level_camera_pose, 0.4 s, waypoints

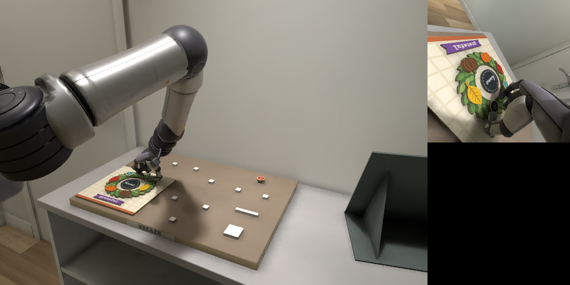R -189 457 827, 7 99 13, -90 1 44, 19, tips 14 18 91, 14 62 91, 5 37 62, -8 34 55. Base. Camera 495, 0 38 92, 100 0 0
R453614457507599513410501544019t500500500i500500500m500500500r500500500 B500500500

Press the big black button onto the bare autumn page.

R458613454515598509411510545020r500500499
